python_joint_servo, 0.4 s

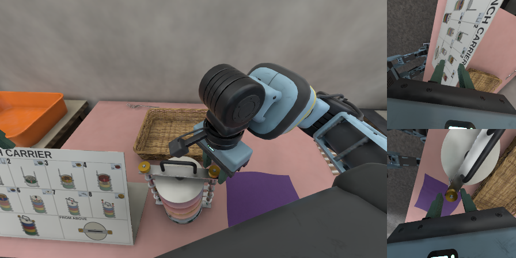R joints 95 34 -61 134 94 -113 -11, 320 -130 1039, -1 1 -100, 94 33 -1, 42. L joints 148 54 -111 109 -67 92 -52, 439 279 1131, 0 0 -100, 97 -25 0, 32. Torso joints 453. Base. Head -18 46. Camera 162 -25 1370, 66 -22 -72, -31 -95 0
right.servo_j([1.652, 0.587, -1.068, 2.344, 1.647, -1.968, -0.195])
right.gripper.move(0.042)
left.servo_j([2.583, 0.937, -1.938, 1.905, -1.163, 1.614, -0.912])
left.gripper.move(0.032)
torso.move(0.453)
base.move(0.000, 0.000, 0.000)
head.move(-0.316, 0.800)

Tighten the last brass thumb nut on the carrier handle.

right.gripper.move(0.028)
